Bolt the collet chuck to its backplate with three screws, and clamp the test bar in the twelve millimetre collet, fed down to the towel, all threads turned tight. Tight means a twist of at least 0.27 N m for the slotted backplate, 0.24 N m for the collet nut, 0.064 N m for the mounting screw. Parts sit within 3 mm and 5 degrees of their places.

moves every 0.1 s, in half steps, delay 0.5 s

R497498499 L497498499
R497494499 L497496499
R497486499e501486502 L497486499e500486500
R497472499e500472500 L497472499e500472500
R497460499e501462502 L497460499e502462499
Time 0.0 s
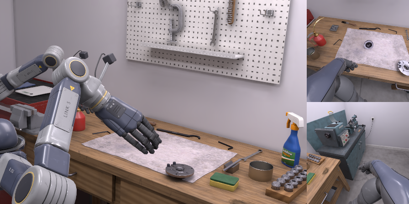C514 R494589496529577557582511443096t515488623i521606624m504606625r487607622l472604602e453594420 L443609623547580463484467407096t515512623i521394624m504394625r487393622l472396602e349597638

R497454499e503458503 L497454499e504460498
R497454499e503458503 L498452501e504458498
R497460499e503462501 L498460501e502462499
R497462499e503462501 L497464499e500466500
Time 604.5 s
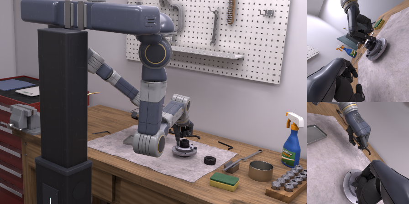C514 R534654658500600501533499594000t521544580i517547624m506543574r490540566l478539560e502619562 L531657699551586499433541562008t517469606i518436607m507456574r490460566l479461559e434576696

R495518498498594501500e402456589
R495518498499608503500i498510503e417444609
R494516502499614503500i498513504e448436621
R497506503498590501500i499508503
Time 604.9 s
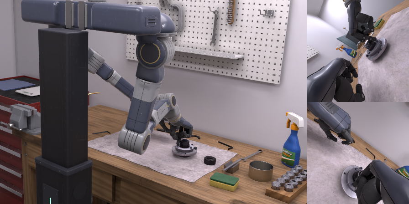C514 R534654658500600501573499568000t521544580i518546624m506543574r490540566l478539560e489618566 L531657699551586499433541562008t517469606i518436607m507456574r490460566l479461559e434576696

R498492501499542498500i498512503
R502488495500484500500i499504501
R503492490500430500500i500501500
R502496488500398500500i501494499e536556397
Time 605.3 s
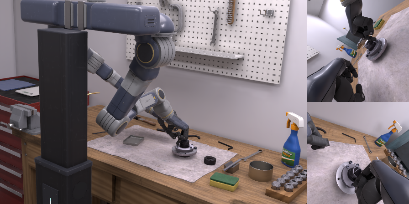C514 R533654658499600501600501504000t521544580i517547623m506543574r490540566l478539560e469608585 L531657699551586499433541562008t517469606i518436607m507456574r490460566l479461559e434576696

R503496490502390499500i501494499e569560392
R505498496503392501500e597554404
R506500500501396502500
R506500498500398500500e638530431
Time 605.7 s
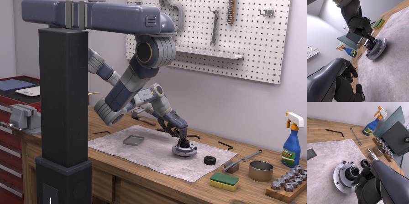C514 R533653659499600500599501490000t521544580i516555626m506543574r490540566l478539560e466602595 L531657700551586499433541562008t517469606i518436607m507456574r490460566l479461559e434576696

R504498498501402502500i500499500
R504496498501404502500
R502502495501402502500
R502502495499400503500
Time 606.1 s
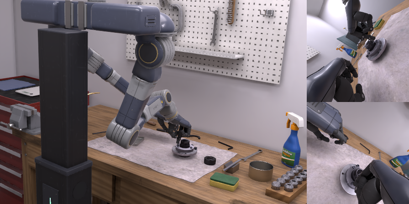C514 R533653658500600500575500566000t521544580i517549625m506543574r490540566l478539560e479615572 L531657699551586499433541562008t517469606i518436607m507456574r490460566l479461559e433575697

R503502497499398503500
R504502500499392503500
R504502500499388503500
R503498503500386504500
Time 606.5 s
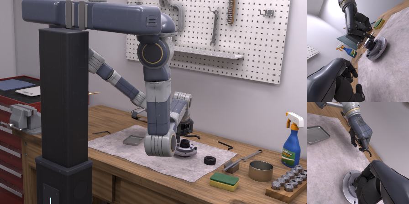C514 R534652658501600499509501600000t521544580i517547624m506543574r490540566l478539560e511618560 L531657699551586499433541562008t517469606i518436607m507456574r490460566l479461559e434576697

R499498503499386503500
R497498503501386502500
R497500503501386502500
R494500502500386500500
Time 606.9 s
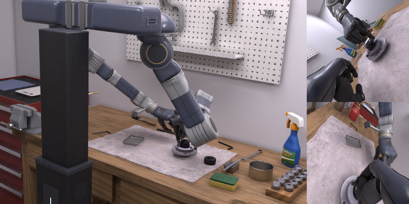C514 R535653659502600499434502575000t521544580i517547624m506543574r490540566l478539560e544607563 L532657699551586499433541562008t517469606i518436607m507456574r490460566l479461559e434575697

R493498503500386500500e472442617
R492498501499386498500e462448604
R494498500499408498500
R497500499500452500500
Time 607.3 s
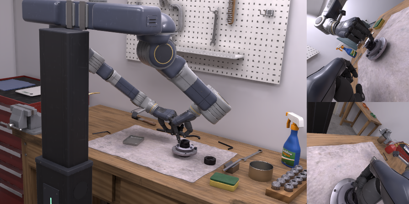C514 R535652660500600500401500487000t521544580i517547624m506543574r490540566l478539560e556590593 L532657699551586499433541562008t517469606i518436607m507456574r490460566l479461559e433575697

R500500496
hold
hold
hold
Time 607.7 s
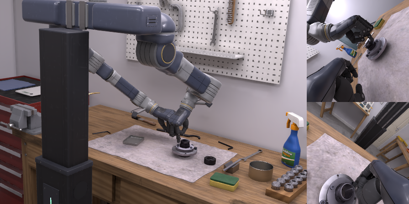C514 R534652661501600500436500423000t521544580i517547624m506543574r490540566l478539560e552581610 L531657699551586499433541562008t517469606i518436607m507456574r490460566l479461559e433575697

R499506498
R498512496
R498512496
R498508496
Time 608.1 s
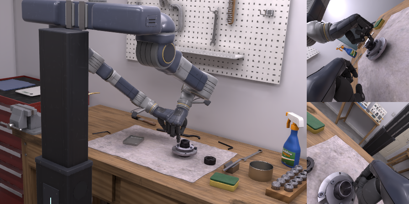C514 R534652661500600500446500416000t521544580i517547624m506543574r490540566l478539560e549580614 L531657699551586499433541562008t517469606i518436607m507456574r490460566l479461559e433575697

R500512494500500500500
R501516491500508500500i500502501
R505516491500548500500
R509516490500592500500
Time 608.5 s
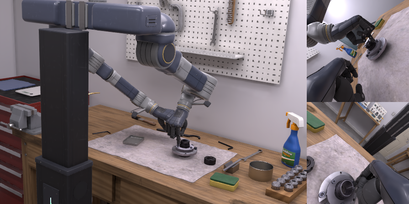C514 R534654661500600500446500416000t521544580i517546624m506543574r490540566l478539560e549580614 L531657699551586499433541562008t517469606i518436607m507456574r490460566l479461559e433575697

R511516491500614500500i499506502e538544407
R511516489500618500500i499507503e532548392
R508516488500618500500i498509503
R504516488500616500500i498510503
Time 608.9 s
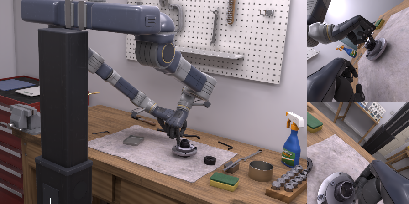C514 R533654660500600500434500425000t521544580i518543623m506543574r490540566l478539560e550582611 L531657699552586499433541562008t517469606i518436607m507456574r490460566l479461559e434576696

R502516488498616501500i498508503
R498518490498616501500e442566390
R496518491499616498500i498508503
R496518491497616499500i498510503
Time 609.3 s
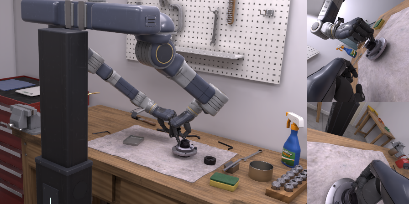C514 R534654660500600500400500491000t521544580i518543623m506543574r490540566l478539560e556589595 L531657699551586499433541562008t517469606i518436607m507456574r490460566l479461559e434576696

R495518493498610501500
R496518495500604500500i498511503
R494518496497598499500e356538496
R495516498497594499500e401518506
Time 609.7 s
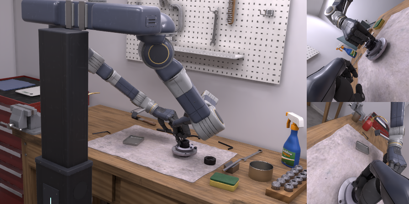C514 R535654659500600500429500571000t521544580i518545623m506543574r490540566l478539560e550603569 L531657699551586499433541562008t517469606i518436607m507456574r490460566l479461559e434576697

R496516500497592499500e428508514
R498516501498600501500
R496516502498608501500
R496516500497612499500e347476597
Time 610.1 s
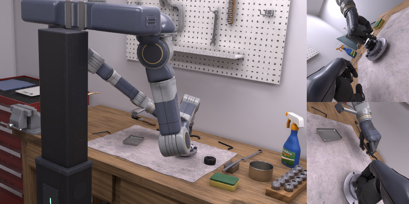C514 R535654658499600501504499600000t521544580i518545624m506543574r490540566l478539560e522616558 L531657699551586499433541562008t517469606i518436607m507456574r490460566l479461559e434576696

R496516500497616499500e369456614
R497516503497618499500i498513504e404442625
R499512503497608499500e443438625
R503500501497568499500i497514504
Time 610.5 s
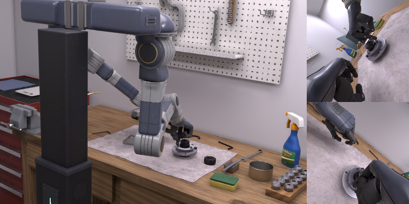C514 R534654658499600501570500572000t521544580i518543623m506543574r490540566l478539560e502619562 L531657699551586499433541562008t517469606i518436607m507456574r490460566l479461559e434576696

R504488498497516499500i497515504
R503490492500456500500
R502496488501408502500i500498500e540552397
R502496488502388499500i500499500e579560381
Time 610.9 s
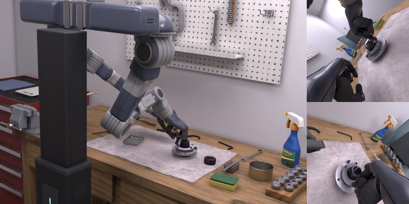C514 R533654659500600501600500493000t521544580i518545624m506543574r490540566l478539560e473610585 L531657699552586499433541562008t517469606i518436607m507456574r490460566l479461559e434576696

R504496494502386499500i500498500e612552388
R506496500502386499500i501495499
R506498500501388502500i501492498
R506498498501398502500e610502451
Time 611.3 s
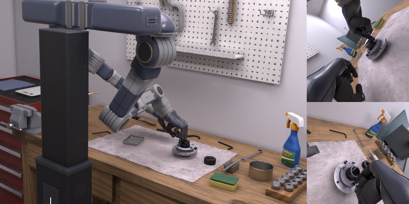C514 R533653659499600500600501499000t521544580i516558627m506543574r490540566l478539560e470607590 L531657700551586499433541562008t517469606i518436607m507456574r490460566l479461559e434576697

R503498497503410501500
R499496498503412501500
R501498497501406502500i500499500
R504498498501400502500
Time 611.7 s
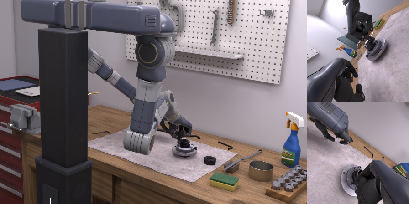C514 R534653658500600499565500576000t521544580i517552626m506543574r490540566l478539560e494618566 L531657699551586499433541562008t517469606i518436607m507456574r490460566l479461559e434575696

R507498501501394502500
R506498504499390503500
R502496506502386504500
R498496505502384504500
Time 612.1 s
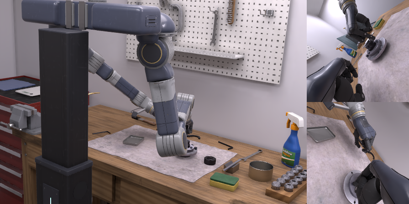C514 R534653658501600499491501600000t521544580i517548625m506543574r490540566l478539560e529614557 L531657699551586499433541562008t517469606i518436607m507456574r490460566l479461559e433575697

R496496506501384502500
R496496506501386502500
R495498504501386502500
R493498505500386500500e475444625
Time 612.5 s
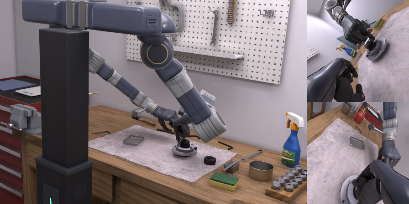C514 R536653658501600498427502568000t521544580i517548625m506543574r490540566l478539560e550603565 L532657699551586499433541562008t517469606i518436607m507456574r490460566l479461559e434575697

R493498503500386500500e462448613
R492498501500390500500e453460592
R493498499500428500500
hold
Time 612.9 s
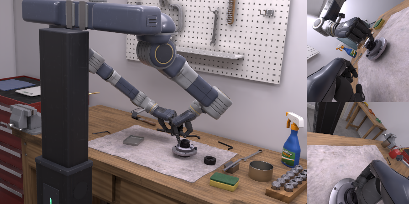C514 R535653660500600500401500487000t521544580i517548625m506543574r490540566l478539560e558590590 L531657699551586499433541562008t517469606i518436607m507456574r490460566l479461559e433575697

hold
hold
R501500497500500500500
hold
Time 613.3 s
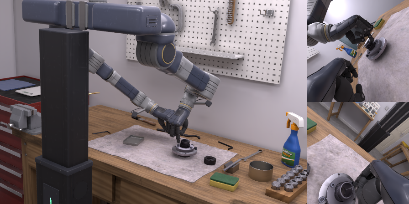C514 R534652661500600500442500418000t521544580i517548625m506543574r490540566l478539560e551580612 L531657699551586499433541562008t517469606i518436607m507456574r490460566l479461559e433575697

R497502499
R497508499
R498512496502500499500
R498510496
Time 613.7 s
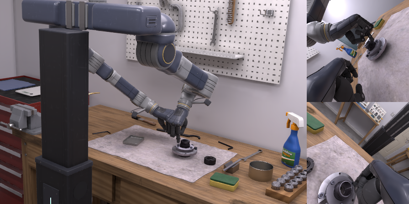C514 R534652661500600500446500416000t521544580i517548625m506543574r490540566l478539560e550579614 L531657699551586499433541562008t517469606i518436607m507456574r490460566l479461559e433575697

R500510496
R501514493
R505516491500522500500i500501500
R509516490499568498500
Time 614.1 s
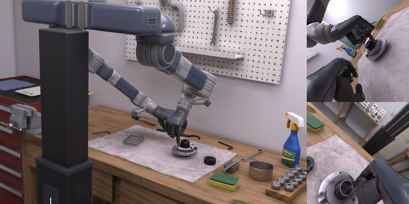C514 R534654661500600500446500416000t521544580i517548625m506543574r490540566l478539560e549579615 L531657699551586499433541562008t517469606i518436607m507456574r490460566l479461559e433575697

R511516491499604498500i499505502e537536422
R511516491502616499500e539542400
R511516489500616500500e526552384
R508516488500618500500i499506502e506560377
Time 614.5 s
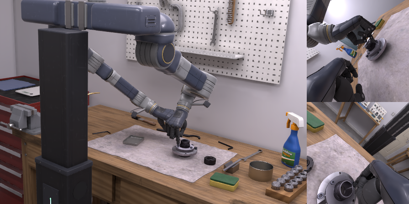C514 R533654661500600500444500417000t521544580i518545623m506543574r490540566l478539560e549580615 L531657699552586499433541562008t517469606i518436607m507456574r490460566l479461559e433575697

R504516488500618500500i499507502e486564374
R502518488498616501500e464564381
R500518489498616501500e441564392
R498518490497616499500
